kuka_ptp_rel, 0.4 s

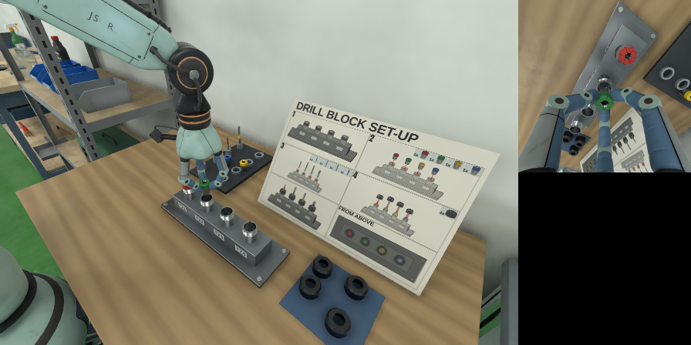R joints 22 3 113 5 55 -26, 358 -141 129, 0 0 -100, 100 3 0, 20, tips 0 -19 146, 16 9 146, -15 8 145. Torso joints 226. Base. Camera 107 -513 481, 62 51 -59, 65 -76 1

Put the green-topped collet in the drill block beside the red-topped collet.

PTP_REL {A1 0.12, A2 0.29, A3 0.43, A4 0.06, A5 -0.70, A6 -0.20}
GRIP(5.4)
